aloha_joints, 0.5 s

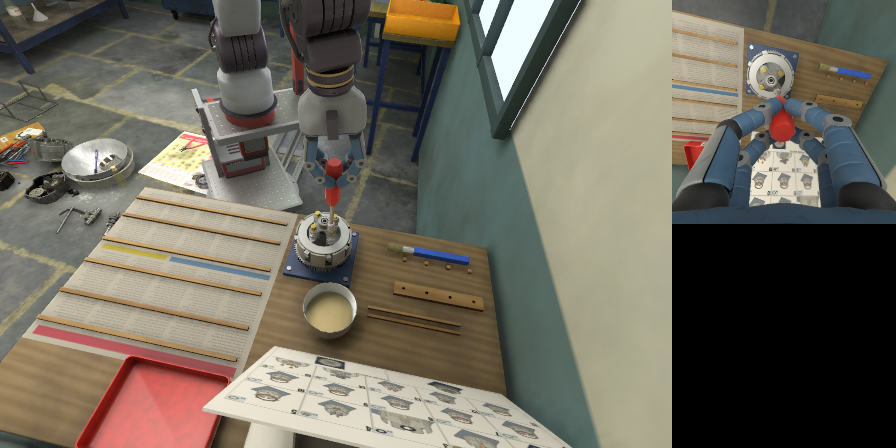R joints 1 24 87 6 68 -69, 868 13 274, 3 9 -100, 41 91 10, 1, tips 19 -9 147, 18 8 146, -18 8 146, -18 -8 146. Torso joints 391. Camera 1223 -175 626, -56 31 -77, 43 90 5
[0.019, 0.417, 1.525, 0.103, 1.178, -1.209, 0.01, 0.019, -0.009, 0.147, 0.018, 0.008, 0.146, -0.018, 0.008, 0.146, -0.018, -0.008, 0.146, 0.391]

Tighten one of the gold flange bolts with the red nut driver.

[-0.006, 0.378, 1.588, 0.028, 1.079, -0.002, 0.00, 0.018, -0.008, 0.147, 0.018, 0.008, 0.146, -0.018, 0.008, 0.146, -0.018, -0.007, 0.146, 0.391]
